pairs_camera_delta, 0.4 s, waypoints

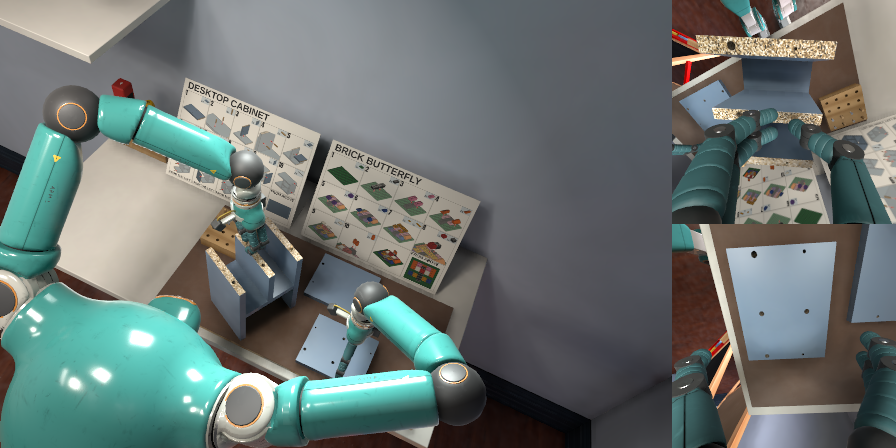R 41 288 1271, -13 58 81, 40 -71 58, 126, tips 0 -87 138, 12 86 139, -12 86 139. L -195 38 1191, -10 60 79, -62 -66 42, 11, tips 0 13 144, 12 -15 147, -12 -14 146. Base. Camera 1284, 13 -58 -80

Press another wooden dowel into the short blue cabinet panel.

R: position x=+1 y=-1 z=+1 thumb thumb_x=+0 thumb_y=+0 thumb_z=+0 index index_x=+0 index_y=-1 index_z=+0 middle middle_x=+0 middle_y=+0 middle_z=+0 | L: position x=-14 y=-52 z=-6 rotation rx=-1.8 ry=+6.2 rz=+8.6 grip=+10 thumb thumb_x=+0 thumb_y=+6 thumb_z=+3 index index_x=+0 index_y=+0 index_z=+0 middle middle_x=+0 middle_y=+0 middle_z=+0 | base forward=+0 left=+0 turn_left=+0.0
